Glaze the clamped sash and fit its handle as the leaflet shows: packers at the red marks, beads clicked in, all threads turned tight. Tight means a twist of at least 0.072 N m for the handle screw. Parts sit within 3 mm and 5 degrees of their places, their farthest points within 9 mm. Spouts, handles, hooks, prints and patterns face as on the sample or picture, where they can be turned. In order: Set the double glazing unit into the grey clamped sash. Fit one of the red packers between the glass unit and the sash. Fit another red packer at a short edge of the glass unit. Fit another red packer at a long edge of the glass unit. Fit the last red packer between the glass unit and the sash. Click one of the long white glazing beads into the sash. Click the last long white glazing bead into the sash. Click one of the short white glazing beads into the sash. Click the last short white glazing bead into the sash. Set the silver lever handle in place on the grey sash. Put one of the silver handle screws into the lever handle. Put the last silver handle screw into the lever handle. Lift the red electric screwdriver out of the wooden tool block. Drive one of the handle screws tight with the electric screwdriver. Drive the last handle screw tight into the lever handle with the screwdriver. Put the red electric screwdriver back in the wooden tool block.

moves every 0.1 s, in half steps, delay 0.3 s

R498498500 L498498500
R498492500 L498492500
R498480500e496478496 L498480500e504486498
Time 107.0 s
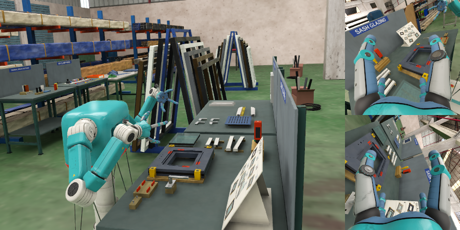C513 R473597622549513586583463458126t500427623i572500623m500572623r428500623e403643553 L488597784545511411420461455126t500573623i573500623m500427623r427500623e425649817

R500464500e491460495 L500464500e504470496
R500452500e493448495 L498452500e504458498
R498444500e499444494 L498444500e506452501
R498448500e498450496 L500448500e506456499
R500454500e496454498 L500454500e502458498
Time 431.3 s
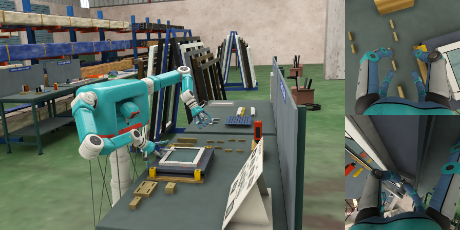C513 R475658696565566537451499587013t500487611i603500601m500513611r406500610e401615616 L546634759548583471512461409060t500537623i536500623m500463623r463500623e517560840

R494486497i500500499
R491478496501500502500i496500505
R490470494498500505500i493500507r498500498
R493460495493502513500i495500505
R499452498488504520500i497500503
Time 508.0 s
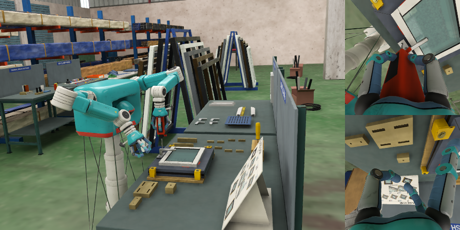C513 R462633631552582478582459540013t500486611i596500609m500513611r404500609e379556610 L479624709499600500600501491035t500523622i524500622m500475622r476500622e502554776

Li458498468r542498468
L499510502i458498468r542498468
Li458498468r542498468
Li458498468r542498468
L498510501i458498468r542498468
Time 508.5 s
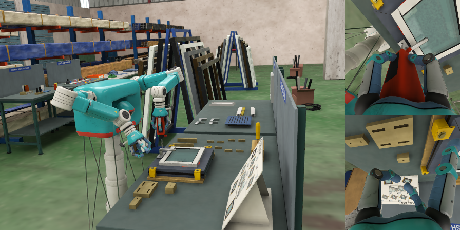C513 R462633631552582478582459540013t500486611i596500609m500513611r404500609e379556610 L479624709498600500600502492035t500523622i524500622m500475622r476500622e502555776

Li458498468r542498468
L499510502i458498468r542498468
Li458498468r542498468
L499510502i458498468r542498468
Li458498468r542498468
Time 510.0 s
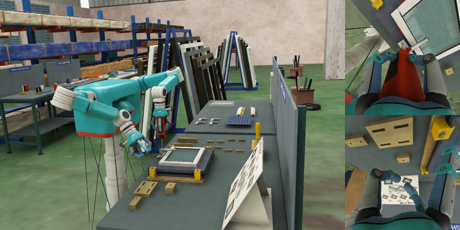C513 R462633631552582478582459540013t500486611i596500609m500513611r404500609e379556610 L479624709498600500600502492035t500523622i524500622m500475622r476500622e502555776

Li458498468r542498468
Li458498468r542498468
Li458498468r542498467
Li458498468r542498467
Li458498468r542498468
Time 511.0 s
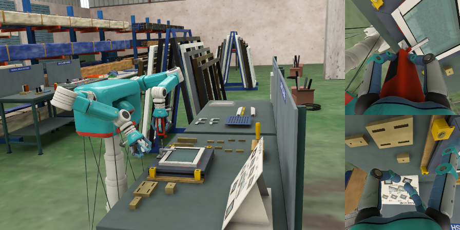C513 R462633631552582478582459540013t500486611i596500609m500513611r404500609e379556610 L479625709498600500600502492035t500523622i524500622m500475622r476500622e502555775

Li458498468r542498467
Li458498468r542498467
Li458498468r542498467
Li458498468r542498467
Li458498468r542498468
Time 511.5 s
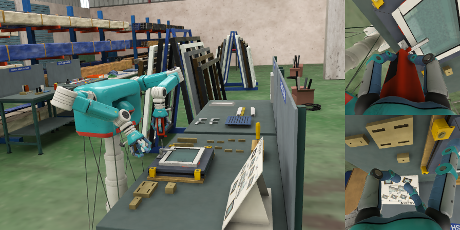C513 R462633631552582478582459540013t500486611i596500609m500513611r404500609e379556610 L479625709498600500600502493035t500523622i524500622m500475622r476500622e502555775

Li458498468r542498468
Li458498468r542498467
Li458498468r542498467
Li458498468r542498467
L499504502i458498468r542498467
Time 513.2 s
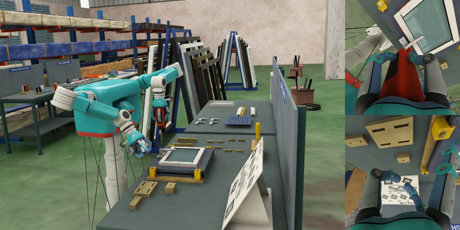C513 R462633631552582478582459540013t500486611i596500609m500513611r404500609e379556610 L479609709498600500600502492035t500523622i524500622m500475622r476500622e501547777

hold
hold
R498498499 L496496501 B500501498
B501501490
B502501478
R496496501 L497496499 B502500465
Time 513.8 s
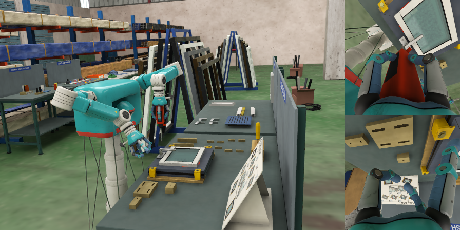C513 R462633631552582478582459540013t500486611i596500609m500513611r404500609e379556610 L479608709498600500600502491035t500523622i524500622m500475622r476500622e500546778

B503499455
B504498448
R499500498 B505496440
B506495432
L497496499 B507493427
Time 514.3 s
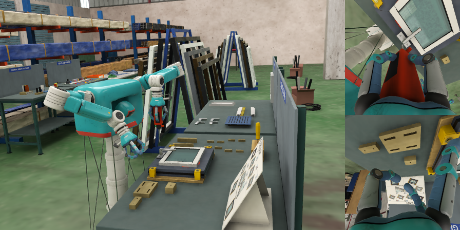C513 R452633626550582473585459533013t500486611i596500609m500513611r404500609e367556613 L476608703498600501598502483035t500523622i524500622m500475622r476500622e503546769

B507490427
R500498500 B507488427
B507485431
B507482433
B508480434
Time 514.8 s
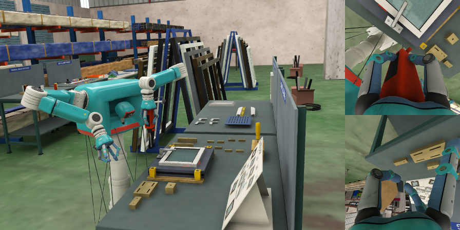C513 R420633616541582461591459509013t500486611i596500609m500513611r404500609e335556626 L464608684498600501590502457035t500523622i524500622m500475622r476500622e508546741

B508477440
L498496499 B508475451
B507473461
B506471472
B504469481
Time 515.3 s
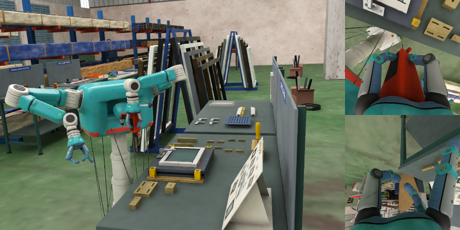C513 R384633616528582451589459482013t500486611i596500609m500513611r404500609e306556650 L445608668498600502574502433035t500523622i524500622m500475622r476500622e504546709

R501498498 B503468488
R502496501 B501467493
hold
L500494504
hold
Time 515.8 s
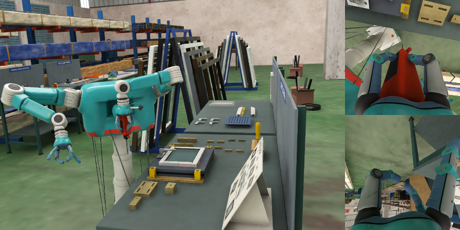C513 R367633617520582447586459469013t500486611i596500609m500513611r404500609e295556663 L436608660499600502563502423035t500523622i524500622m500475622r476500622e499546692

hold
B500500500
B500500494
B500500478
R497496505 B501500459
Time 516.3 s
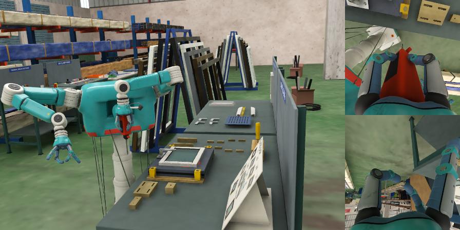C513 R368633617520582447586459469013t500486611i596500609m500513611r404500609e295556663 L436608660499600502563502423035t500523622i524500622m500475622r476500622e500546692

L495494506 B503499447
R497498501 L497496501 B503497443
B503495444
B502494454
B500492471
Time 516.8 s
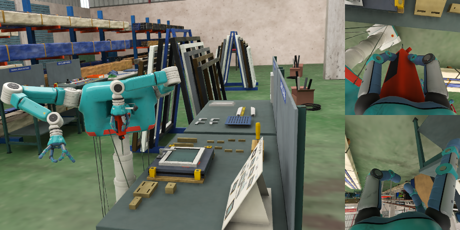C513 R356633622515582445582459461013t500486611i596500609m500513611r404500609e288556674 L428607658499600502556502417035t500523622i524500622m500475622r476500622e495546683

hold
R504496501
L501494504
hold
hold
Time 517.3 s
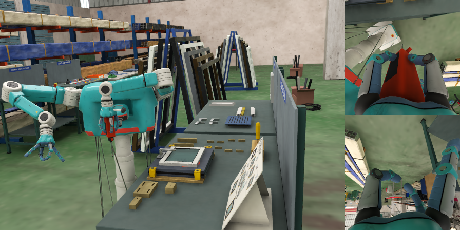C513 R341633628507582444576459450013t500486611i596500609m500513611r404500609e281556690 L417608654499600502543503410035t500523622i524500622m500475622r476500622e487546670

hold
R500498502
hold
hold
hold
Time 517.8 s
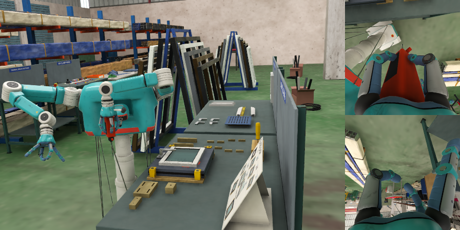C513 R341633628507582444576459450013t500486611i596500609m500513611r404500609e281556690 L417608654499600502543502410035t500523622i524500622m500475622r476500622e487546670

L513496505500498500500 B500500500
L530496511500496500500
L558496516500494500500
R501496502 L584494526500490500500
L604494537498486500500
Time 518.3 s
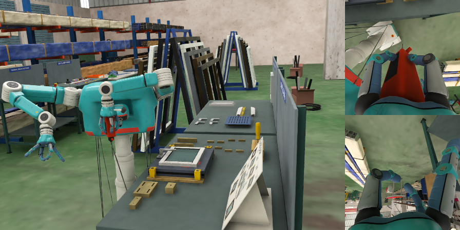C513 R341633628507582444576459450013t500486611i596500609m500513611r404500609e281556690 L418608654499600502544502410035t500523622i524500622m500475622r476500622e488546669

L619496537500486500500
R502498499 L623496536500486500500
L623496536500484500500
L623496538500484498500
R499496504 L623496538500486498500
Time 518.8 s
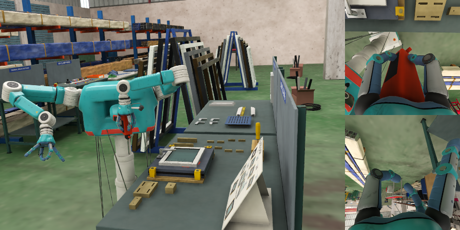C513 R341633628507582444576459450013t500486611i596500609m500513611r404500609e281556690 L441608661499600502552502415035t500523622i524500622m500475622r476500622e511544676

L623496538500486500500
L623496536500486500500e590502612
L624494532500484498500e578502620
L622494532500484498500e565506625
L622496532500486500500e551510628
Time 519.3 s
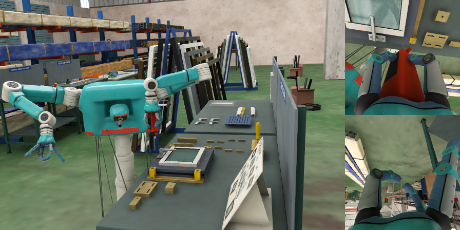C513 R341633628507582444576459450013t500486611i596500609m500513611r404500609e281556690 L474608671499600501564502423035t500523622i524500622m500475622r476500622e541545697

L623496534500486500500
L623496538500484500500
L620496541500484498500
L620494541500486498500
R498498501 L620494539500486500500
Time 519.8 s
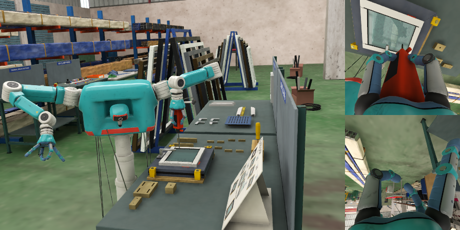C513 R341633628507582444576459450013t500486611i596500609m500513611r404500609e281556690 L508608680498600501574502432035t500523622i524500622m500475622r476500622e557547731

L621496538500484500500
L621496538500484500500e488508567
L621496536500486498500
L621496534500486498500
L621498536500486500500
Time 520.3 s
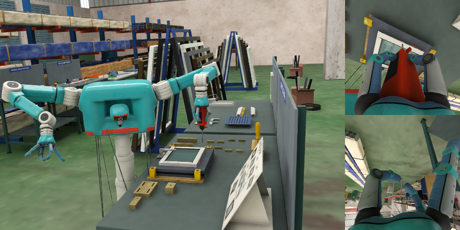C513 R341633628507582444576459450013t500486611i596500609m500513611r404500609e281556690 L540608691498600501583502444035t500523622i524500622m500475622r476500622e557548760

L621496536500486500500
L621494536500484498500e500502502
L623496536500484498500e504506491
R500496502 L621496534500486500500e510506478
L621496534500486500500
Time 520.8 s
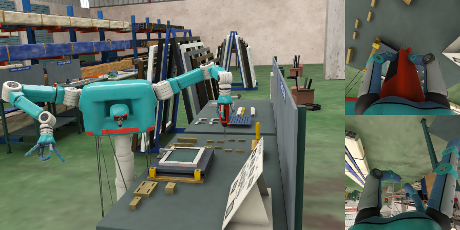C513 R341633628507582444576459450013t500486611i596500609m500513611r404500609e281556690 L573608700498600501589502455035t500523622i524500622m500475622r476500622e555549769

L616500532498486500500
L604506529500486500500
L581514522500490498500
L558524514500494498500
L531530508500496498500
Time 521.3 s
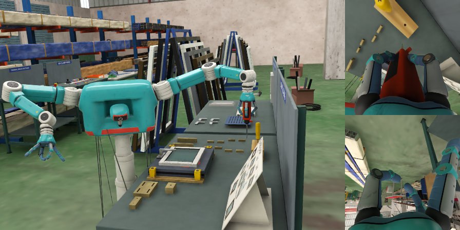C513 R341633629507582444576459450013t500486611i596500609m500513611r404500609e281556690 L606608710498600500595502468035t500523622i524500622m500475622r476500622e557550762

L512532503
L501524502
L498512501
L498504500
hold
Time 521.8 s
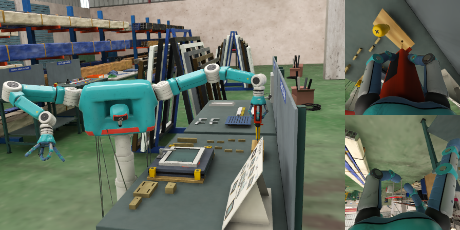C513 R341633629507582444576459450013t500486611i596500609m500513611r404500609e281556690 L619615714499600501596501474035t500523622i524500622m500475622r476500622e559552752

hold
hold
L500500502
L500508502
L500516502
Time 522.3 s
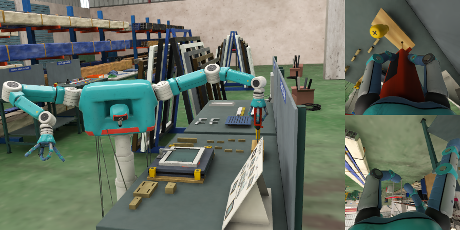C513 R341633629507582444576459450013t500486611i596500609m500513611r404500609e281556690 L619618714499600501596501474035t500523622i524500622m500475622r476500622e560552752

L499520504500500502500
L499520504
L500518502
L500514500
L498510500
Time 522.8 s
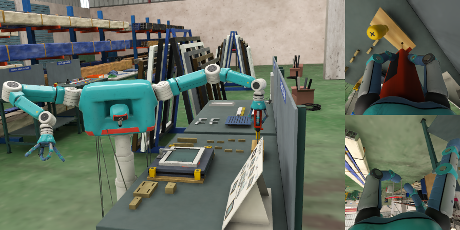C513 R341633629507582444576459450013t500486611i596500609m500513611r404500609e281556690 L619622715498600501596502474035t500523622i524500622m500475622r476500622e560553751

hold
hold
hold
L500504502
L500512502
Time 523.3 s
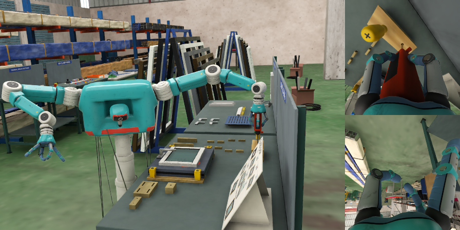C513 R341633629507582444576459450013t500486611i596500609m500513611r404500609e281556690 L619626715498600501596502474035t500523622i524500622m500475622r476500622e560554750

L500524502
R502498500 L500538500
L502542499
L498534501
L498526501
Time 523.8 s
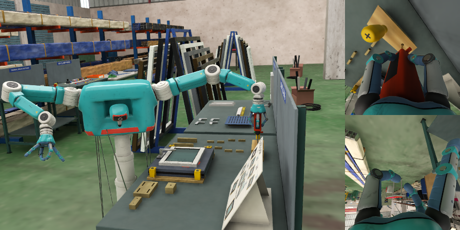C513 R341633629507582444576459450013t500486611i596500609m500513611r404500609e281556690 L619628715499600500596501474035t500523622i524500622m500475622r476500622e560554749

L500520502
L500514500
L498506500
hold
hold
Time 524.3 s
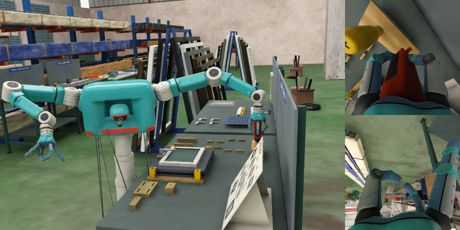C513 R341633629507582444576459450013t500486611i596500609m500513611r404500609e281556690 L619638715499600501596502474035t500523622i524500622m500475622r476500622e561557746

hold
hold
L500498502t500475486i466499479m500535478r535499478
Lt500491496i487500495m500514495r514500495
Lt500501500i501500500m500499500r499500500
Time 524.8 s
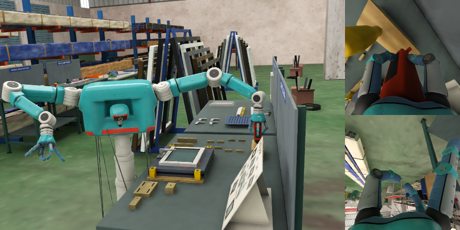C513 R341633629507582444576459450013t500486611i596500609m500513611r404500609e281556690 L619639715499600501596502474035t500523622i524500622m500475622r476500622e561557746

Lt500502500i502500500m500498500r498500500
Lt500503500i502500500m500497500r497500500
Lt500503500i503500500m500497500r497500500
Lt500513500i512500500m500488500r488500500
Lt500511500m500490500
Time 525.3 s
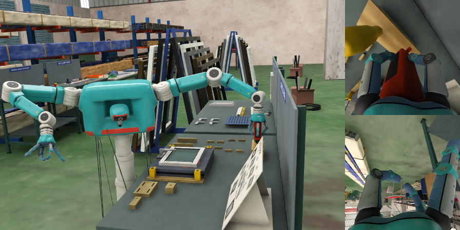C513 R341633629507582444576459450013t500486611i596500609m500513611r404500609e281556690 L619639715499600501596502474040t500526623i527500622m500473623r474500623e561557746

Lt500509500i509500500
Lm500497500r496500500
hold
hold
hold
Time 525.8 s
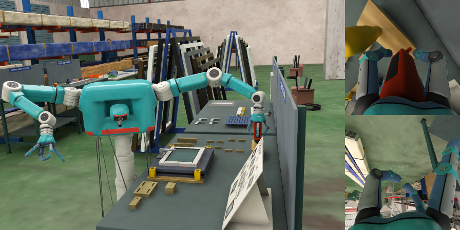C513 R341633629507582444576459450013t500486611i596500609m500513611r404500609e281556690 L619639715498600501596502474060t500537623i536500623m500463623r464500623e561557745

L500494500
L500488500
L500478502
L500468502
L500452502
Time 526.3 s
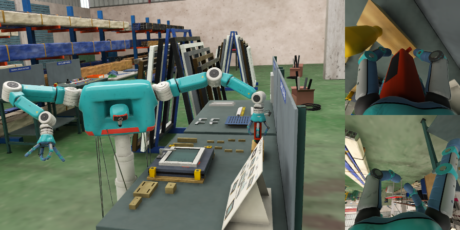C513 R341633629507582444576459450013t500486611i596500609m500513611r404500609e281556690 L619639715498600501596502474063t500539623i539500623m500462623r462500623e561557745

L500438502
L501424502
L500416502
L500420502
L500432502
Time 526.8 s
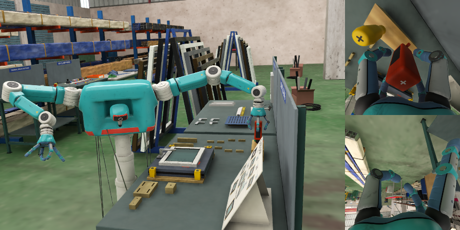C513 R341633628507582444576459450013t500486611i596500609m500513611r404500609e281556690 L619631715498600501596502474063t500539623i539500623m500462623r462500623e560554749

L500452502
L501468502
L501484502
L500494500
hold
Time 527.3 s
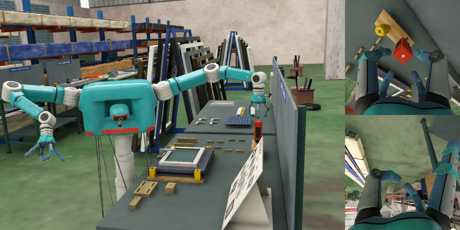C513 R341633629507582444576459450013t500486611i596500609m500513611r404500609e281556690 L619611715498600500596502474063t500539623i539500623m500462623r462500623e559551753

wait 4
L500500500
hold
hold
hold
L489492503
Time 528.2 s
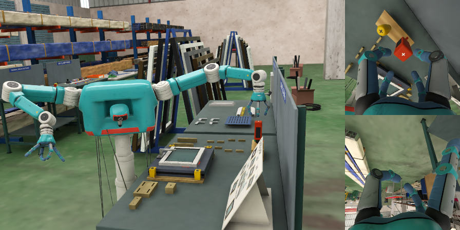C513 R341633629507582444576459450013t500486611i596500609m500513611r404500609e281556690 L619609715498600500596502474063t500539623i539500623m500462623r462500623e559551753

L475486508
L457478514
L442472519
L436468519
L438468520500500500500
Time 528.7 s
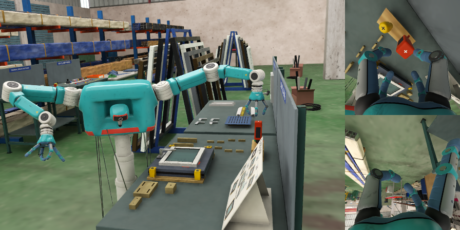C513 R341633628507582444576459450013t500486611i596500609m500513611r404500609e281556690 L616608716498600501596502474063t500539623i539500623m500462623r462500623e559550756

L453476515
L469484511500500500500
L485492504
hold
hold
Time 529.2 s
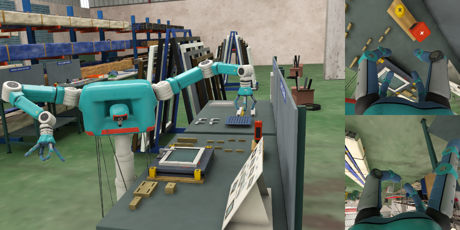C513 R341633629507582444576459450013t500486611i596500609m500513611r404500609e281556690 L601601720499600500596501474063t500539623i539500623m500462623r462500623e553547771

hold
E508500
E530500
E563500
E596500
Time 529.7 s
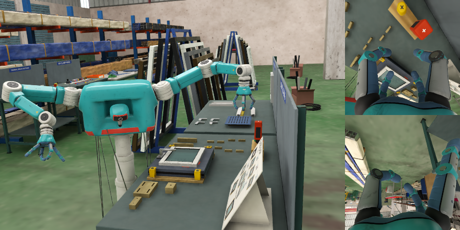C513 R341633629507582444576459450013t500486611i596500609m500513611r404500609e281556690 L600601720499600500596502474063t500539623i539500623m500462623r462500623e552546773

E621500
E631500
E625500
E603500
E569500
